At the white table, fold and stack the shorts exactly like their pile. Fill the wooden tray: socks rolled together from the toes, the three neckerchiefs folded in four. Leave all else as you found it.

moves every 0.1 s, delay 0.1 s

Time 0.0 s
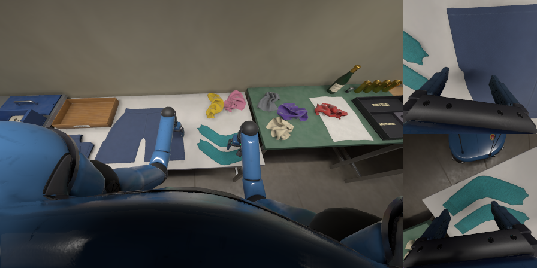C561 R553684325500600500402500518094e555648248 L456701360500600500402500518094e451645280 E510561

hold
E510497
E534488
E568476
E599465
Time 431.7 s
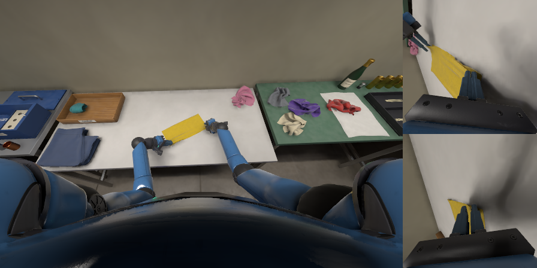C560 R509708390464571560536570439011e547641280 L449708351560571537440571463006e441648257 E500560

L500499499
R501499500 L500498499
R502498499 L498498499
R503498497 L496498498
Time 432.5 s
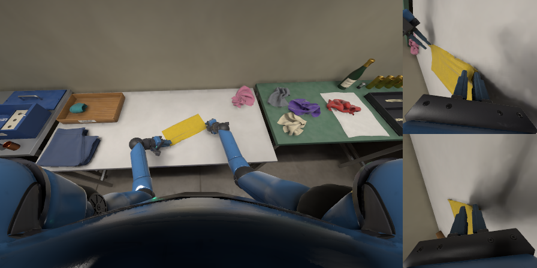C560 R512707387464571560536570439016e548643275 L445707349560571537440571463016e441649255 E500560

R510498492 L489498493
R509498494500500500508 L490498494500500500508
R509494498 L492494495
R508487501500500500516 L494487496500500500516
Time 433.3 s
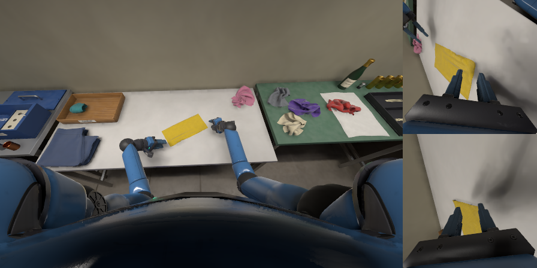C560 R520697385464571561536570439039e551645271 L438697344560571538440571463040e441649252 E500560

R502488503 L499488500
R501495502
L500499500
hold
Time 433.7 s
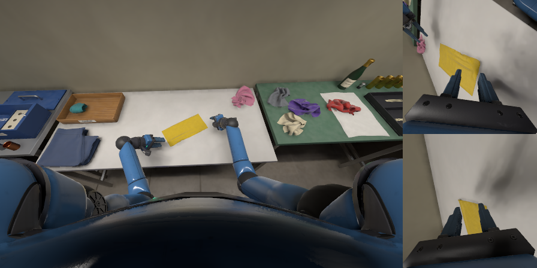C560 R521693386464571560536570439039e551645272 L438692344560571537440571463040e441649252 E500560

hold
R500499499500501501500 L500499500501503501500
R500499499498503501500 L500499501502506503500
R499500499497504501500 L500500501503508504500
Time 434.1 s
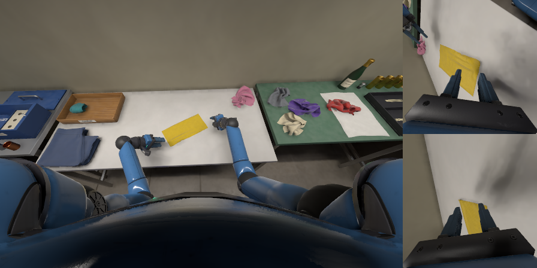C560 R521692386464571560534570437039e551645272 L438692345560571536437570467040e441649253 E500560

R499500499497504501500 L501500500503509504503
R500500498497503502500 L501500500503509504500
R500499498497503502503 L501499501503509504500
R500499498497504501500 L501498501503509504500
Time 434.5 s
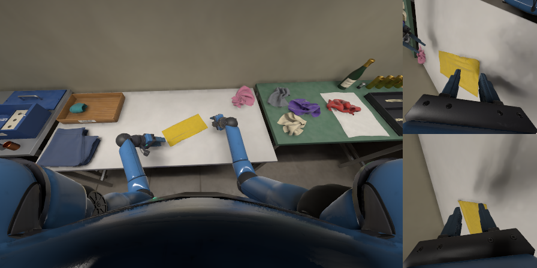C560 R520692385466573559529568433039e551645272 L438692345560573531429567479043e440648256 E500560

R499499497497504501500 L501498502503509504500
R499499497497504502500 L501499502503509503500
R499500496498503502500 L501499502504509503500
R499500496498503501500 L501498502504508504500
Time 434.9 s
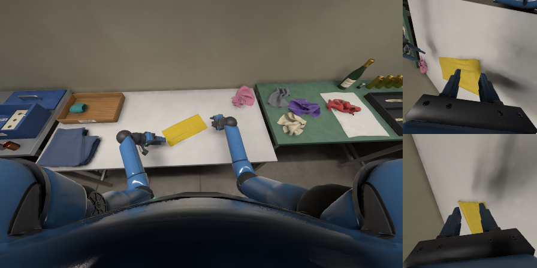C560 R520692384467575558524566428042e550645271 L439692346560575527424564493043e439648258 E500560

R499499496497504501500 L502498502503508504500
R498499495497504502500 L502498502503509504500
R498499494497503502500 L502499503503509504500
R498499495497503501500 L502499503503509504500
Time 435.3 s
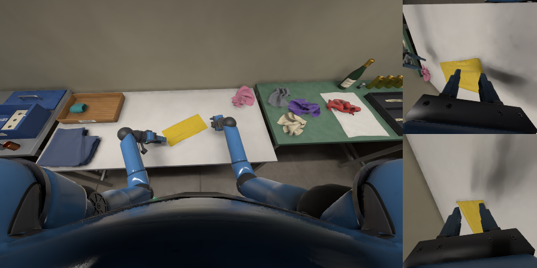C560 R519692382469577556518563424042e550645270 L439691347559578523420559506043e438647261 E500560

R498499496497504501500 L502498503504509504500
R498499495497504502500 L502498503504509504500
R498499494497504502503 L503498503503508504503
R498499493497504501500 L503498503503508504500
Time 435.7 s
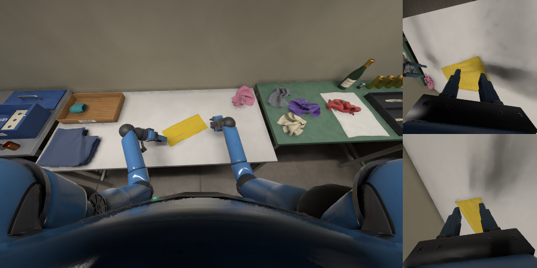C560 R518692380470578555512560421042e550646269 L440690348557580519418554520043e438647263 E500560

R498499493497503501500 L503498503503509504500
R498499494497503502500 L503498503503509504500
R498499494497504502500 L503498503504509504500
R498499493497504501500 L502498503504509504500
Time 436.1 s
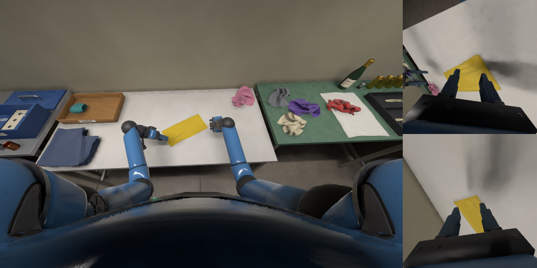C560 R518691377472580553506556418045e550646268 L442690350554582516419547534046e438646266 E500560

R498499493497503501500 L502498503503509504500
R498499493498503502500 L503498503503509504500
R497499493498504502500 L504498504503508504500
R497499493497504501500 L503498504503508503500
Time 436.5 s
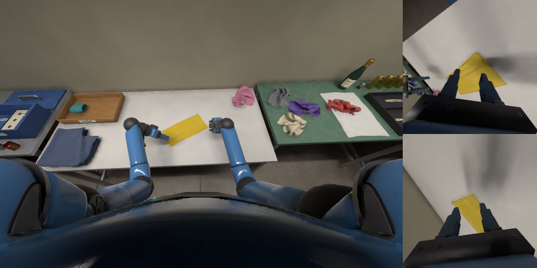C560 R517691374473581551500553415045e549646266 L443689351551585513421540547046e438646268 E500560

R498499493497503501500 L503498503504509503503
R498499492497503502500 L503498503504509504500
R497499492497504502500 L503498503503509504500
R497499493497504501500 L504498503503509504500
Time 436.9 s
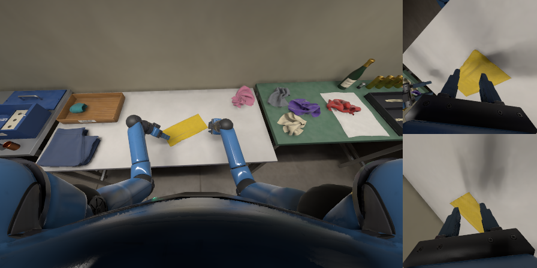C560 R515691371474583549494549413045e549647265 L444688353548587510427533559049e439645270 E500560

R498499493497503501503 L504498503504509504500
R498499493497503502500 L503499503504508504500
R497500493497504502500 L503499503503508504500
R497499493497504501500 L504499502503509504500
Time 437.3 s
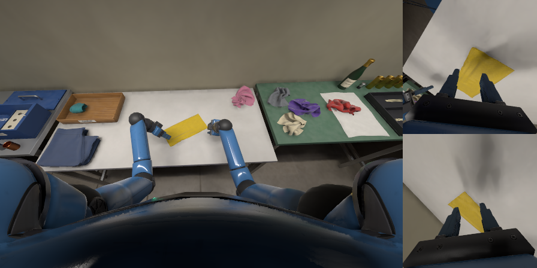C560 R514690368474585546488545411048e549647263 L446688354544589509434525570049e439645272 E500560

R497499493497503501500 L504499502503509504500
R497499493497503502500 L503498502504509504500
R497500492497504502500 L503499502504509504500
R498500493497504501500 L504499502503508504500
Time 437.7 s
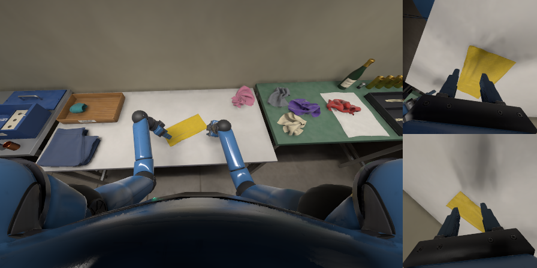C560 R513690365475586544482541410048e549647262 L447687355539592508443518580049e440644273 E500560

R498499493497504501500 L504499502503508504500
R496499492497504502500 L505500502503511503500
R495500490495506503500 L506501502503515502500
R495500488495508503500 L508501503502517502500
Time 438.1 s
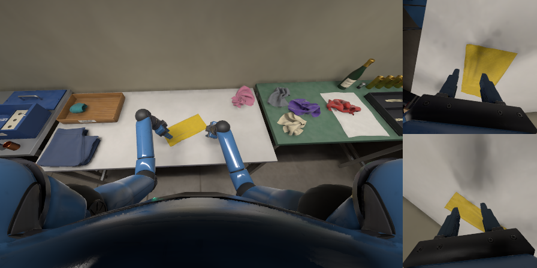C560 R511690361475588541475535410048e549648261 L450688356536593506457511590049e441644274 E500560

R495500488496509502500 L510501503502517502500
R494501487496509502500 L512502503502517502500
R493502486495509502500 L513503503502518502500
R492502485496509502500 L513504502502518502500
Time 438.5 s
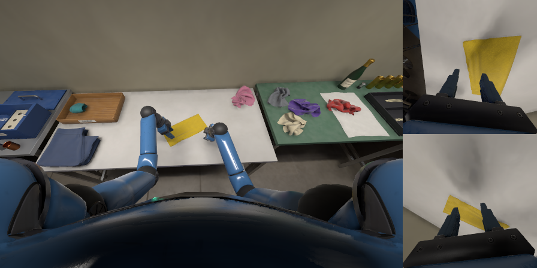C560 R509691355478590538461528412048e549648258 L455689357534594499482508598049e443642279 E500560

R492502485496509501500 L513504503502517501500
R492503485496509501500 L514504503502517501500
R491504485496509502500 L515504503502517502500
R490504484496509502500 L515505503503517502500
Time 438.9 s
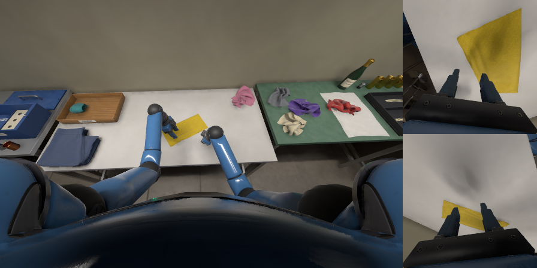C560 R505692349481591536449522417048e549649255 L461691359531595493508505600049e445640283 E500560

R491504484496509502500 L516505502503517502500
R491504484496509502500 L515505502502517502500
R491504485496509502500 L515505502502517502500
R491505485496509502500 L514505502502518501500
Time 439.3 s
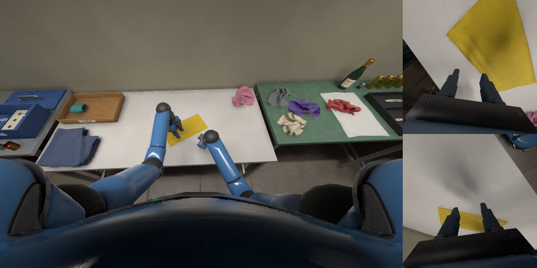C560 R501694342483593533437516424048e549649253 L468693360525596489534502594049e449639286 E500560

R491505486496509501500 L513505502502518501500
R492504487496509501500 L513504502502517502500
R492503488496509502500 L512504502502517502500
R493503489496509502500 L511504502503517502500
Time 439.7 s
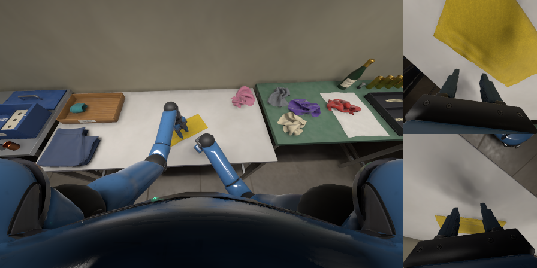C560 R497696336486594530426510433048e549649252 L473695361520597485558501581049e452637290 E500560

R494503490496509502500 L510504501503517502500
R495503491496509502500 L508503501502517502500
R495503493495509502500 L507502501502517501500
R496502495496510502500 L505501501502517502500
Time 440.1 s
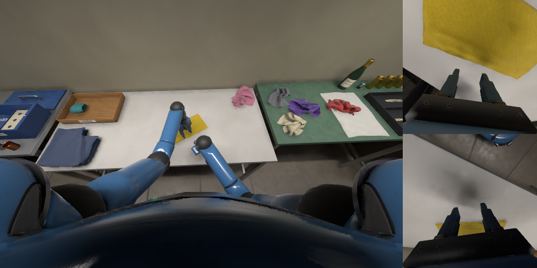C560 R495697332487596526419505442048e548649252 L477697361514598485575500566049e455636291 E500560

R498500497496510502500 L503501500502517502500
R499500498497506501500 L502501500502513501500
hold
L500499500500501500500
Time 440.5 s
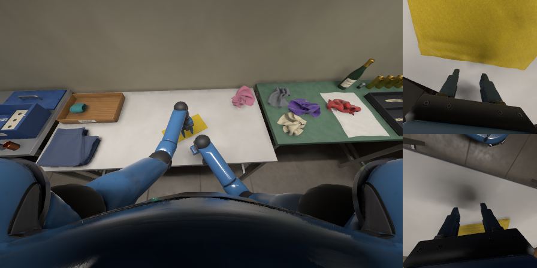C560 R494697331488597523412500452048e547649253 L478697361509599485588500548049e457635292 E500560

R500500500500500500500
hold
B501501500
B506502501
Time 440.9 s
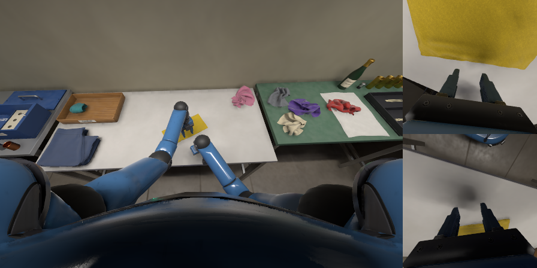C560 R494697331488597523412500452048e547649253 L478697361509598485588500548049e457635292 E500560

B513504502
R500500501 L499501501 B520506503
B525508503
B529509504
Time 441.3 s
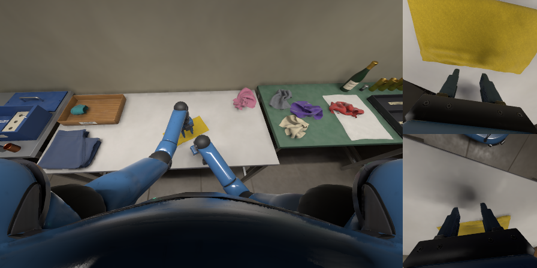C560 R494697332488597523412500452048e547649254 L478697362509599485588500548049e456635293 E500560

B532510504
B533511505
B533511505
B531510504
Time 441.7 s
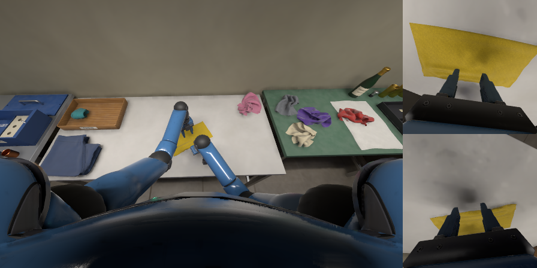C560 R494697331488597523412500452048e548649251 L478697361509598485588500548049e457635290 E500560

B528508503
B524507503
B519506503
B513504502
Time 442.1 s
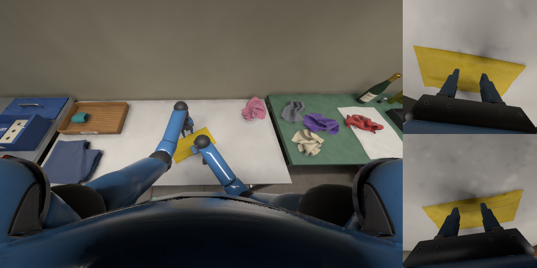C561 R495698331488597522412500452048e547649252 L478697361509598485588500548049e457635291 E500560

B507502501
hold
hold
hold
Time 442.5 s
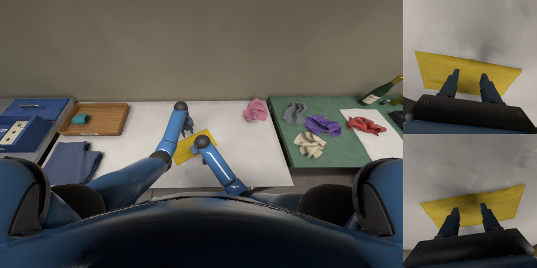C560 R495697331488597523412500452048e547649253 L478697361509598485588500548049e457635292 E500560

hold
hold
R499503501 L500503501
R499506501 L500506500
